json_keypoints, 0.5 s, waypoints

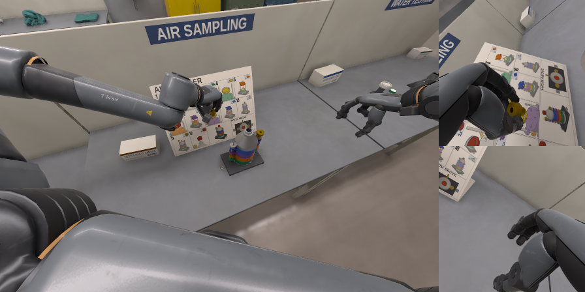R 541 -343 237, 1 0 -100, 93 38 1, 65, tips 17 6 123, 27 88 125, 6 88 125, -13 41 67. L 542 129 207, 26 8 -96, -87 46 -20, 18, tips 16 -28 123, 25 -64 124, 6 -61 124, -14 -43 56. Base. Camera 121 14 586, 57 12 -81, 20 -98 0
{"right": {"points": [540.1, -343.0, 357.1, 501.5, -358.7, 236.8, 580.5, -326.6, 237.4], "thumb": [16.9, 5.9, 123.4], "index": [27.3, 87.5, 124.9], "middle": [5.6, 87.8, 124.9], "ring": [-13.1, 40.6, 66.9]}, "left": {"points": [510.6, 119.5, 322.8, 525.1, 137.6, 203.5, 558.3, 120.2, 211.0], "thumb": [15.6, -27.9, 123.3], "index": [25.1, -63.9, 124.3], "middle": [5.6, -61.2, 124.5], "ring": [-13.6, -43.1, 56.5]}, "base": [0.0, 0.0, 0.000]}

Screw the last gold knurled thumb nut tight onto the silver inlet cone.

{"right": {"points": [539.9, -343.1, 357.9, 501.1, -359.1, 237.6, 580.3, -326.9, 238.2], "thumb": [16.8, 6.2, 123.4], "index": [27.7, 87.6, 124.9], "middle": [5.6, 87.9, 124.9], "ring": [-13.3, 40.6, 66.2]}, "left": {"points": [523.3, 109.9, 341.4, 524.7, 123.4, 221.6, 547.8, 120.9, 223.9], "thumb": [17.6, -38.9, 121.3], "index": [25.1, -59.5, 122.7], "middle": [5.6, -55.4, 122.7], "ring": [-13.5, -43.2, 56.5]}}
